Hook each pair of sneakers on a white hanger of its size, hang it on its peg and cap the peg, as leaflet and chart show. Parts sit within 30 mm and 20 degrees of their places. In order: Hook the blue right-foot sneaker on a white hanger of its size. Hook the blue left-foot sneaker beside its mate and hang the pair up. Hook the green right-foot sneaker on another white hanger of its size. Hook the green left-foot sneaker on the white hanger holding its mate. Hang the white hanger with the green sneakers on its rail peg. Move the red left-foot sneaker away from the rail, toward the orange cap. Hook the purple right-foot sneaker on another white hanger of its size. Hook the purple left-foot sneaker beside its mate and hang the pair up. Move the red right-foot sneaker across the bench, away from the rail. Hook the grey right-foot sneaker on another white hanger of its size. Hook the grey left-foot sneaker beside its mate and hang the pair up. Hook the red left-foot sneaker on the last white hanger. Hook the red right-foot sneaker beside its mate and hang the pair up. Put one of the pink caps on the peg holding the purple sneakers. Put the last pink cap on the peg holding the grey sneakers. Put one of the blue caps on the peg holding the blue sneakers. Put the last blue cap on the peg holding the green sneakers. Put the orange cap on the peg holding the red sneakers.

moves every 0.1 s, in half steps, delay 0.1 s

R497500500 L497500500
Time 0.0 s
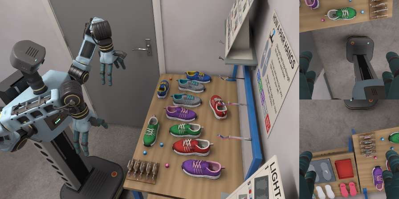C543 R428655370500600500541500591112t519434631i519566631m481566631r481434631e356616352 L442644454500600500459500409112t519566631i519434631m481434631r481566631e416615521

R497494500 L497494500
R497482500e503484500 L497482500e501484498
R497466500e503466500 L497466500e501466498
R497450500e502452501 L497450500e501452498
R496438502e505448504 L496438502e500448494
R496440502e505450504 L496440502e501448496
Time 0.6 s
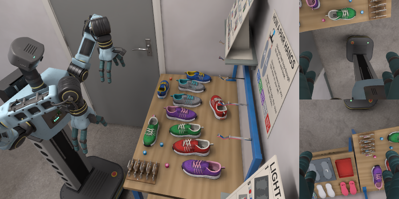C543 R428650370500600500541500591112t519434631i519566631m481566631r481434631e356612352 L442639454500600500459500409112t519566631i519434631m481434631r481566631e415610520

R499444502e504452501 L497444500e501450496
R500452500e503452500 L499450502e501450498
R500450500e503450500 L500450500e501450498
R497450500e502450501 L497450500e501450498
R496448502e502452501 L497450500e501450498
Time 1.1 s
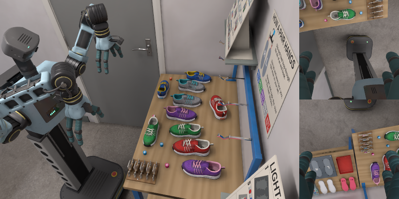C543 R429638370500600500541500591112t519434631i519566631m481566631r481434631e356600353 L442626454500600500459500409112t519566631i519434631m481434631r481566631e415598520

R496456502e501452498 L496456502e502452501
R497472500e501462496 L497470500e503462503
hold
hold
R497498500
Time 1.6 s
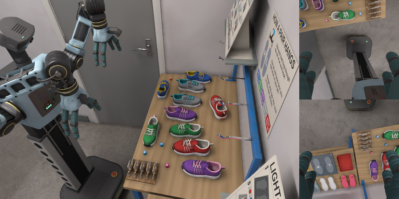C543 R428630370500600500541500591112t519434631i519566631m481566631r481434631e356591352 L442618454500600500459500409112t519566631i519434631m481434631r481566631e416589521

hold
hold
hold
R497504503t500512500i500488500m500488500r500512500 L502504507t500488500i500512500m500512500r500488500
R499512502500498500500e506510490 L512512513e515516510
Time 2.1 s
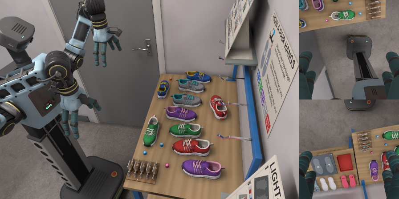C543 R428630370500600500541500591112t519434631i519566631m481566631r481434631e356591352 L442618454500600500459500409112t519566631i519434631m481434631r481566631e416589521

R499530504503492503500t500511500i500489500m500489500r500511500e511522478 L530526526t500489500i500511500m500511500r500489500e529528519
R499548504505486504500t500510499i500490499m500490499r500510499 L548538536t500498501i500504501m500504501r500496501
R496576505510472506500t500511500i500490500m500490500r500510500 L570552544t500487501i500520501m500520501r500480501
R489600504515460510500t500511500i500489500m500489500r500511500 L586562547t500498500i500504500m500504500r500496500
R480616502519446511500t500512500i500489500m500489500r500511500e510554454 L590570545500498500500t500487500i500520500m500520500r500480500
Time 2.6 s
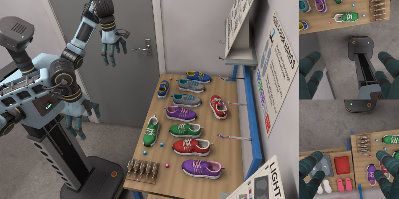C543 R428638371498600503533498595080t519453631i519549631m481549631r481451631e357595347 L451625459499600500459499409085t519551632i519450632m481450632r481550632e421595525

R474626496522438511500t500511500i500489500m500489500r500511500e508558454 L588576541497496503500t500504498i500494498m500494498r500506498
R470628493526432509500t500512500i500489500m500489500r500511500e506564455 L581584540495488512500t500504499
R467628490526430506500t500512500i500488500m500488500r500512500e508568457 L574590542491480523500
R467626490523430504500t500512500i500488500m500488500r500512500e507568461 L566600549487470534500
R468622488521434500500t500506500i500488500m500488500r500512500e504562467 L558608552488462539500
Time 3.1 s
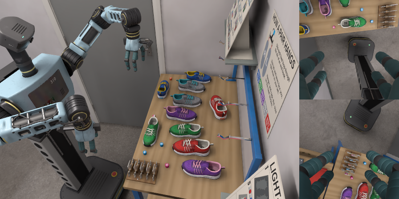C543 R423666371485598516486482597046t519471631i519533632m481533632r481467632e359609337 L470642469491600497466494406082t519550631i519452631m481452631r481548631e428605529

R471614488517438496500t500504500i500494500m500494500r500506500e502556473 L547616559493454542500i500499500m500499500r500501500e536566504
R472604489512444492500i500498499m500498499r500502499e500548479 L538618561498452540500e533568504
R475594489506450490500t500507498i500492497m500492497r500508497 L528618563504450535500e528572508
R478588492500456487500t500501500i500498500m500498500r500502500 L519620564511448528500e519564511
R481580492496462486500 L512620566517446520500e509564521
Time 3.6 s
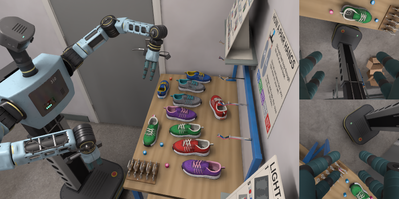C543 R417692368479596519443472577026t519480631i519522631m481522631r481478631e359621331 L481668481464592484503484401085t519550631i519450631m481450631r481550631e435619530

R484576491495466485500 L508618567522444511500e499558528
R485570493493470486500 L506618568526444501500e490556536
R487566494490472487500e502530494 L501618567528442492500e482556545
R490564494488474487500e504536493 L498616564527440486500
R491560495488476487500e507536495 L494614563528438482500
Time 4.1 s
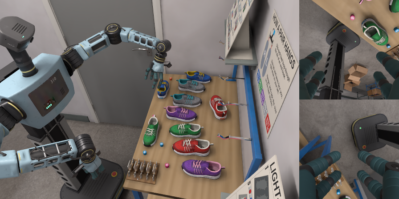C543 R414709366485598510422482560026t519479631i519521631m481521631r481479631e359627329 L484696496464592482546501411085t519550631i519450631m481450631r481550631e434633538

R493558496488478487500e505532497 L493610557528438476500e464538548
R493554496486480488500e505534497 L491604550526442475500
R494548498488484490500 L491590542521448476500
R494542498488486492500 L491574532517456477500
R496534499490490494500 L492554519511466481500
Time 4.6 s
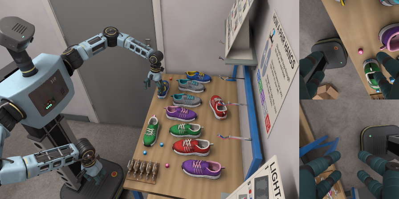C543 R413722365493600498412495547026t519479631i519521631m481521631r481479631e360634328 L483721509485598490581506442085t519550631i519450631m481450631r481550631e427641548

R496528499494492495500 L492540509510476485500
R497518500495494496500 L493526502506484490500
R496512499 L496514499504490493500
hold
hold
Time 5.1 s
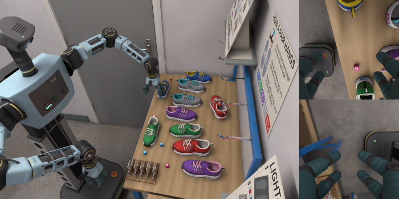C543 R413728365496600492409500541026t519479631i519521631m481521631r481479631e362636328 L483730512497600495591500459085t519550631i519450631m481450631r481550631e424643550

hold
hold
hold
L496498499
R496498499
L496496499
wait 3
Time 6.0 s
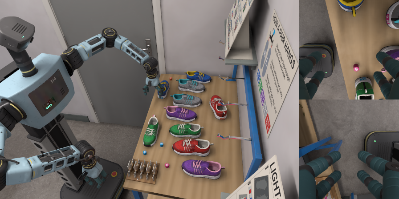C543 R413729365497600492409500541026t519479631i519521631m481521631r481479631e362636328 L482730512498600495591500460085t519550631i519450631m481450631r481550631e423643550

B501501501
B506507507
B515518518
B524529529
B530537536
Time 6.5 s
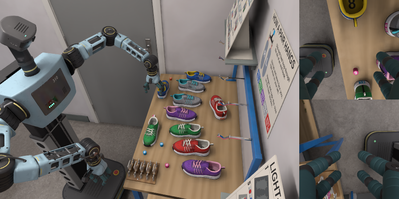C543 R421729370498600493408500538026t519479631i519521631m481521631r481479631e369636331 L485728519499600496593499463085t519550631i519450631m481450631r481550631e425643554

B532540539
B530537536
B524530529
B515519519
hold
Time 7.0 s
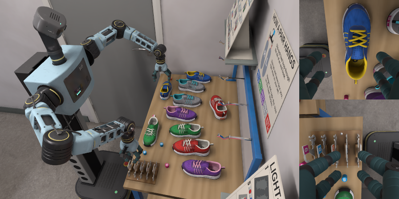C543 R454729395497600491403500526026t519479631i519521631m481521631r481479631e406636348 L498731551498600495597500475085t519550631i519450631m481450631r481550631e432643577

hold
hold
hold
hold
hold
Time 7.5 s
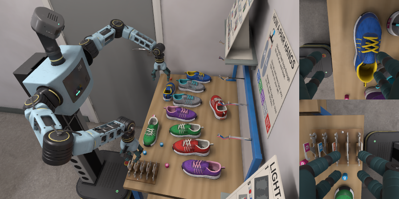C543 R453729394498600492403500525026t519479631i519521631m481521631r481479631e409636350 L497729550499600495597500476085t519550631i519450631m481450631r481550631e433643579

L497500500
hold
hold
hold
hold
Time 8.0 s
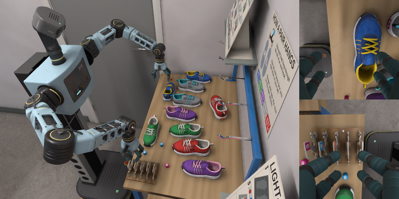C543 R453729395498600492403500525026t519479631i519521631m481521631r481479631e410636350 L497730551499600495597500476085t519550631i519450631m481450631r481550631e433643579

R498498499 L507498495
R497496497 L516494490
R495492493 L531490476503502500500
R496490492 L543488465503504500500e547500469
R498492490 L545490457500506500500
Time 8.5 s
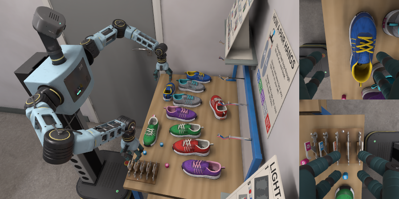C543 R453728394498600492403500525026t519479631i519521631m481521631r481479631e409636350 L501729549499600496597500475085t519550631i519450631m481450631r481550631e436643577

R498496490 L538494459
R497500495 L523500467
R497504497 L510506479
hold
hold
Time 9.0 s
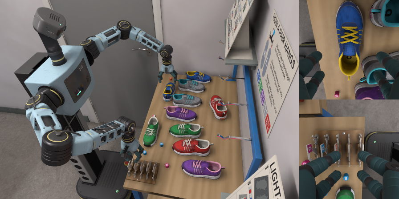C543 R454728393498600492403500525026t519479631i519521631m481521631r481479631e408636349 L508729541498600495596500473085t519550631i519450631m481450631r481550631e444643571

hold
R497504500t500505500i500495500m500495500r500505500 L497506497
R497508500t500508498i500489497m500489497r500511497 L498514493
R497518500t500504500i500495500m500495500r500505500 L495528485496500502500
R498526499t500509497i500487495m500487495r500513495e504528501 L491540479492500501500
R497536497t500499501i500502501m500502501r500498501 L489554472486502504500
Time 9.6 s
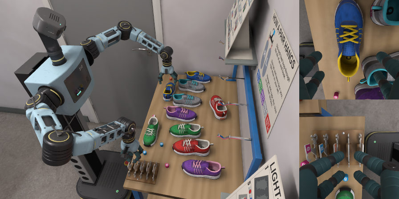C543 R453729393498600492403500525013t519485630i519514630m481514630r481486630e408637349 L508732540498600495596500473085t519550631i519450631m481450631r481550631e445644570

R497542497m500503501r500497501 L487562468483502504500
R497546497 L488564471485500503500
R497546500i500503501 L490562478487500502500
R497540500t500499500 L492554485492500501500
R497532500 L495544490t500496500i500506500m500506500r500494500
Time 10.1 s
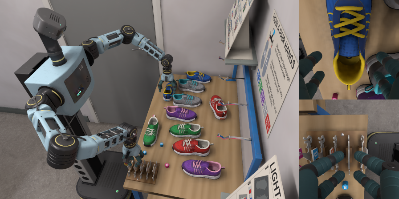C543 R453739393498600492403500525015t519485631i519516631m481515631r481485631e410644350 L506746534495599484596501472085t519550631i519450631m481450631r481550631e448650567

R498522499 L497530495
R497514497 L497518497t500496500i500506500m500506500r500494500
Lt500496500i500504500m500504500r500496500
R497502500 Li500505500m500505500r500495500
Lt500488500i500520499m500520499r500480499
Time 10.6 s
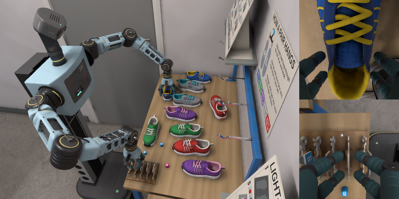C543 R453744393498600492403500525016t519484631i519516631m481516631r481484631e411646351 L506753533495598482596500472074t519546631i519456631m481456631r481544631e450654564

Lt500495500i500508500m500508500r500492500
Lt500501500i500496500m500496500r500504500
Li500490500m500490500r500509500
Li500492500r500508500
Li500497500m500497500r500503500
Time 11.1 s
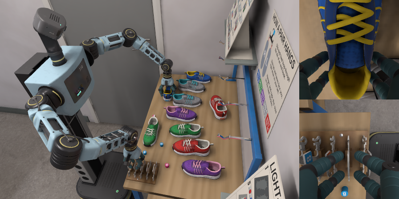C543 R453744393498600492403500525016t519484631i519516631m481516631r481484631e411646351 L505753533495598482596500472065t519541631i519460631m481460631r481540631e450654564

Lt500491500i500511500m500511500r500489500
R497500497 Lt500489500i500512500m500512500
Rt500505500i500495500m500496500r500504500 Lt500489500i500512500m500512500r500488500
Lt500501500i500504500m500504500r500488500
R498500499t500505500i500495500m500496500r500504500 Lt500491498i500513498m500513498r500488498
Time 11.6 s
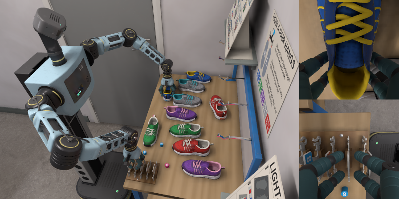C543 R453744393498600492403500525014t519485631i519515631m481515631r481485631e411646351 L505753533495598482596500472054t519535632i519465631m481466631r481534631e450654564

Rt500505500i500495500m500496500r500504500 Lt500480495i500530492m500530492r500473492
Rt500505500i500495500m500496500r500504500 Lt500470490i500543482m500543482r500459482
Rt500505500i500495500m500496500r500504500 Li500542481m500542481r500459481
Rt500501500i500499500m500496500r500504500 Li500539482m500539482r500462482
Rm500498500r500505500 Li500536484r500465484
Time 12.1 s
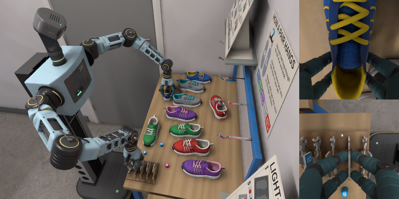C543 R453744393498600492403500525000t519492632i519509632m481509631r481491631e411646351 L505753533495598482596500472038t519528629i519473630m481474630r481526630e450654564

Rt500509496i500487494m500489495r500511495 Lt500480493i500532485m500533484
Rt500520489i500472483m500475484r500525484
Rt500527482i500462471m500463472r500535472
Ri500462470m500463471
R497496500m500464472
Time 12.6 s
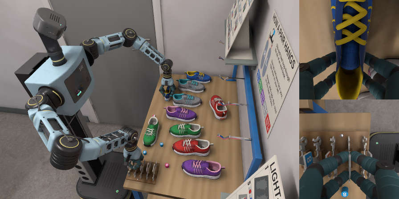C543 R453744393498600492403500525000t519495630i519507631m481507630r481495630e411646351 L505753533495598482596500472030t518524629i519478629m481478629r481522629e450654564

R497486500 L498490499
R497468500t500525484 L498482499
R498444499 L497472500
R498420499500502500500 L496460502
R497400500500504500500 L495438503
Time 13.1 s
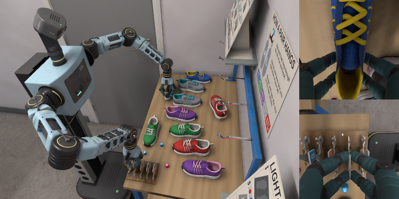C543 R453739393498600492403500525000t519495630i519507631m481507630r481495630e410644350 L505750532495598482596500472030t518524629i519478629m481478629r481522629e449652565

R496390505500514500500e476454488 L492416501
R497392513503532500500e481456492 L489390504
R498400524503550500500e493458502 L488382495496504499500
R500408534504566498500 L491394474484514500500
R503418542503572500500 L497410445474526499500
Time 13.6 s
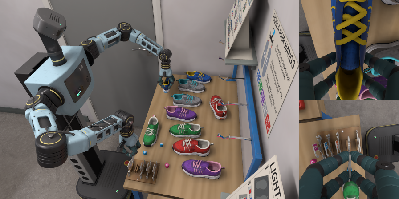C543 R453716395498600493409501542000t519495630i519507631m481507630r481495630e404635347 L504731533496598482596499472030t518524629i519478629m481478629r481522629e443645572

R509430542504570501500 L502420415464536499500
R513442537504564501500 L506422395457542495500
R514450533504556501500 L506424382455542491500e526490475
R512456529503550500500 L504428378455540488500
R512462526503546500500 L504430375454538487500
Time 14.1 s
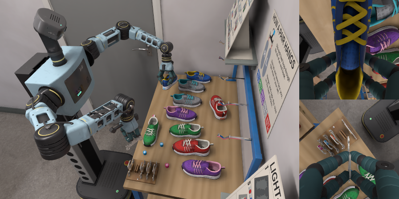C543 R456701404496600497441500581000t519495630i519507631m481507630r481495630e407629350 L505713514491591459585486450030t518524629i519478629m481478629r481522629e444644572

R515464523503542500500 L504432375453536484500
R516466521502540501500e517480520 L505434373453534481500
R517468520502538501500i500462470m500463471 L505436373453532478500
R517468520502536501500 L505440370451530477500
R519468518503534500500 L504440369451528477500
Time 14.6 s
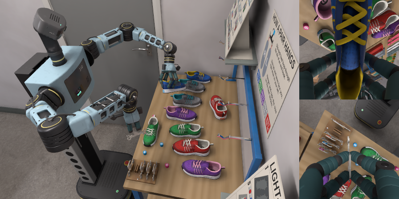C543 R460693410495600500471499596000t519495630i519507631m481507630r481495630e411625354 L506698486486573433566457438030t518524628i519478629m481478629r481522629e451644565

R519468518502534501500 L504442369451526474500
R520470517502534501500 L504442369452522473500
R521468518502532501500 L502444368452520470500e535528438
R523468517502532501500 L500446367451518469500t500482495e533532431
R524466518502532501500 L498450367449516467500e529540425
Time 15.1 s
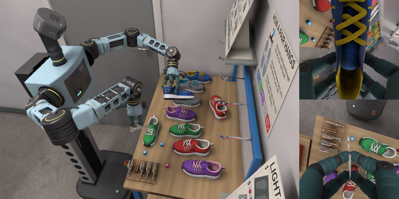C543 R465686414494600502498498600000t519495630i519507631m481507630r481495630e414622358 L507685457481549415542426448030t518524628i519478629m481478629r481522629e458649553

R526466519502532501500 L496454366449514467500e526546417
R527464520500532500500 L493458366448510466500
R529462519500532500500t500524485e518482531 L491464372450506466500
R529460519502530501500e518480534 L486474383453504468500
R529462519502528501500 L482486401461502472500
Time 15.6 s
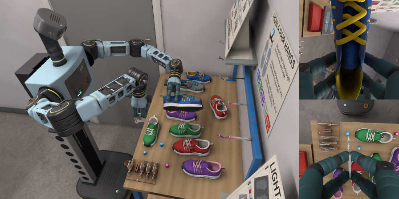C543 R471678418493600504523497597000t519495630i519507631m481507630r481495630e418619364 L507674427479519404515404478030t518524629i519478629m481478629r481522629e464659535

R526464519500524500500 L478500424468500478500
R520468517500518500500 L477510447478498486500
R515474513500512500500 L480514468
R508482509500508500500 L483512483494498498500
hold
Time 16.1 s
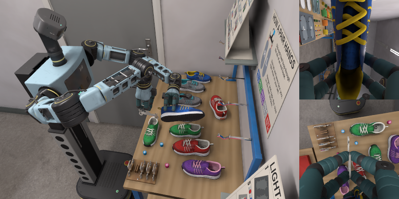C543 R477670422493600506539497592000t519495630i519507631m481507630r481495630e421615370 L503673411480501402501400499030t518524629i519478629m481478629r481522629e463668522

hold
hold
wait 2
R497500503
L497500503500500497500
hold
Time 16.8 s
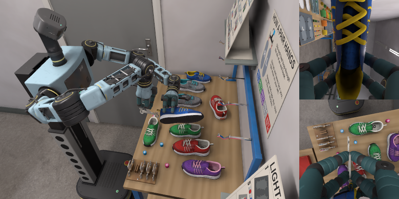C543 R478669422493600506541497591000t519495630i519507631m481507630r481495630e421615371 L502674410480500402501400500030t518524629i519478629m481478629r481522629e462669522

hold
L496498502
R497498500
Rm500463470
hold
L496500499499498502500
L496502499497498503500
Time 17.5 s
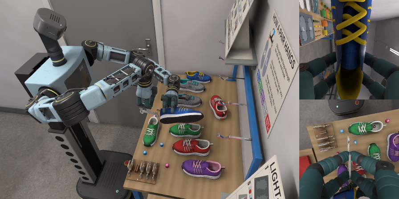C543 R478669423493600506541497591000t519495630i519507631m481507630r481495630e422615371 L502675410480500402500400500030t518524629i519478629m481478629r481522629e462669522

L494502500497498503500
L494502500497498503500
L494504500
hold
hold
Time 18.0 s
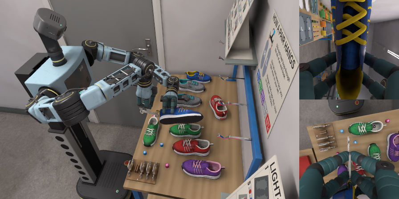C543 R478669423493600506541497591000t519495630i519507631m481507630r481495630e422615371 L501676410482498402502400502030t518524629i519478629m481478629r481522629e462671522

hold
L497500500
Rt500523486i500462469m500463469 L498500499498500499500
L498502499
L497504500
L496506502
L496506502
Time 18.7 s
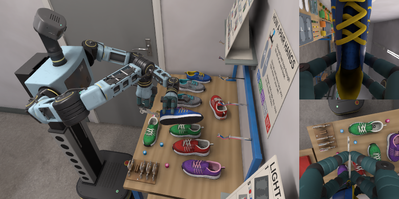C543 R478669423493600506541497591000t519495630i519507631m481507630r481495630e422615371 L502676409482497402502400502030t518524629i519478629m481478629r481522629e461671522

L496506502
L496504502
hold
L497500500
hold
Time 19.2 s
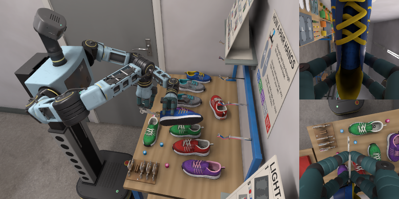C543 R478669423493600506541497591000t519495630i519507631m481507630r481495630e422615371 L501678410482497402502400502030t518524629i519478629m481478629r481522629e461672522

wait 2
L496502502
L496508502
L496514502i499530485m499531485r499469485
L496516499i499530485m499531485r499469485
L496516499t501483494i499530485m499531484r499469484
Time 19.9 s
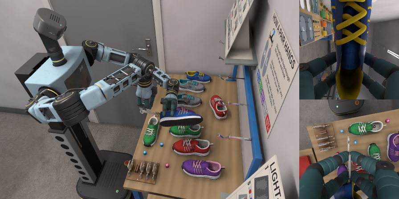C543 R478669423493600506541497591000t519495630i519507631m481507630r481495630e422615371 L501680410482497402502400502030t518524629i519478629m481478629r481522629e461673521

L497516500502500501500i499530485m499531484r499469484
L499518502504500508500i499530485m499531485r499469485
L497520500509500518500i499530485m499531485r499469484
L496524502516500534500i499530485m499531485r499469484
L492530504524500549500i499530485m499531485r499469484
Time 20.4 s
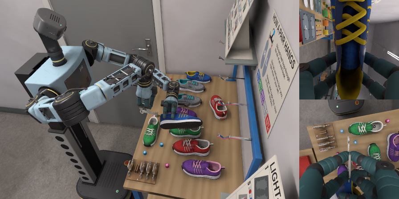C543 R478669423493600506541497591000t519495630i519507631m481507630r481495630e422615371 L501684409482499402507400500030t519524629i519478629m481478629r481522629e460674520

L488532505528502563500i499530485m499531485r499469484
L484534507531502571500i499530485m499531485r499469484
L479534509534502574500i499530485m499531485r499469484
L475532511534502574500i499530485m499531485r499469484
L470528511533502573500i499530485m499531485r499469484
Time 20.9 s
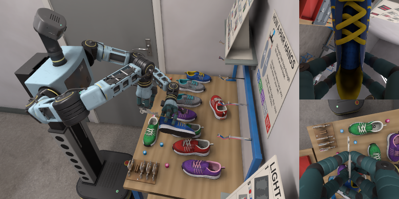C543 R478669423493600506541497591000t519495630i519507631m481507630r481495630e422615371 L499692410478510403552417480030t519524629i519478629m481478629r481522629e462671521

L468522513531502571500i499530485m499531485r499469484e510472498
L468518513530502567500
L470514514529502561500
L471510512526502556500
L474506512522504548500
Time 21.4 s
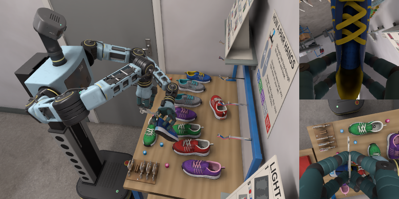C543 R478669423493600506541497591000t519495630i519507631m481507630r481495630e422615371 L492698413469519407586463464030t519524629i519478629m481478629r481522629e464665522

L477502509519504540500
L481502507514502530500t500487496i499524490m499524490r499476489
L488500505509500518500t500495499i500508498m500509498r500491498
Lt500501500i500499500m500499500r500501500
Lt500503500i500497500m500497500r500503500
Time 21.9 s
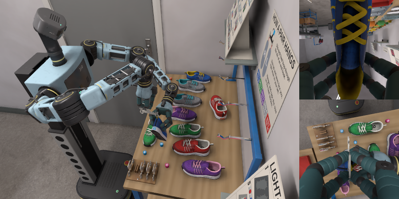C543 R478669423493600506541497591000t519495630i519507631m481507630r481495630e422615371 L488699415462521410591495460031t519525629i519477629m481477629r481523629e464663522

Lt500504500i500496500m500496500r500504500
Lt500515501i500485501m500485501r500515501
Rt500522487r500534473 Lt500517501i500482501m500483501r500518501
Lt500510501i500487501m500488501r500513501
Lt500502500i500495500m500495500r500505500
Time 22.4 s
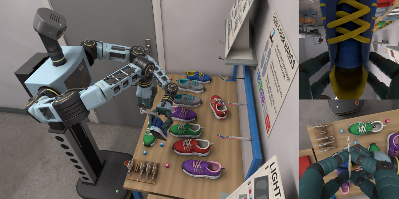C543 R478669423493600506541497591000t519495630i519507631m481507630r481495630e422615371 L488699415461521410591496460059t519539630i519464631m481464631r481536631e464663522

Lm500499500
Lt500499500
hold
hold
hold
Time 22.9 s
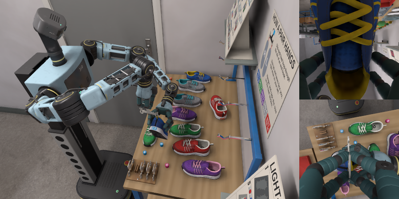C543 R478669423493600506541497591000t519495630i519507631m481507630r481495630e422615371 L488699415461521410591496460066t519541631i519459631m481459631r481541631e464663522

L499498507
R496498502 L501496514
L508492528
L515488541
R496498499 L522486558
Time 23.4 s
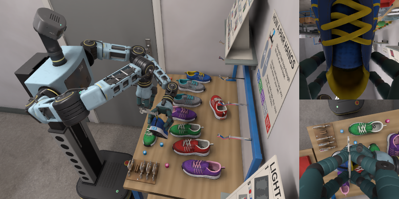C543 R478669423493600506541497591000t519495630i519507631m481507630r481495630e422615371 L489699417461521410591496460066t519541631i519459631m481459631r481541631e464663524

R492498494 L526484572501502498500
R480496478500502500500 L527488589506504487500
R467496462500506500500 L525496603512508473500
R459496455500508500500 L522504619517512462500
R462498458500508500500 L521510630521516457500t500505500i500495500m500494500r500505500e490454565
